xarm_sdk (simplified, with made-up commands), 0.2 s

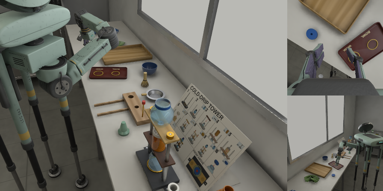R 9 588 138, 5 24 -97, 98 -20 0, 69. Base. Camera 903 -628 785, -31 76 -57, 92 40 4
arm.set_servo_cartesian([8.6, 588.4, 137.5, 179.9, -14.1, 78.2])
arm.set_gripper_position(488)
base.move(0.0, 0.0, 0.0)

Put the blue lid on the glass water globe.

arm.set_servo_cartesian([-32.0, 621.2, 115.1, 180.0, -16.8, 82.7])
base.move(0.1, 0.1, 0.0)
